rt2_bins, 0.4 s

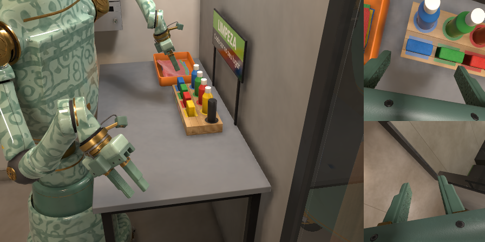R 511 -333 214, 64 0 -77, 77 -1 64, 41. L 280 483 166, 31 20 -93, 54 -84 0, 98. Base. Camera 824 -864 763, -30 80 -52, 94 35 0

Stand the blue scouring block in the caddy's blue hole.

0 128 128 128 128 128 128 160 111 102 148 101 167 134 5 128 128 128
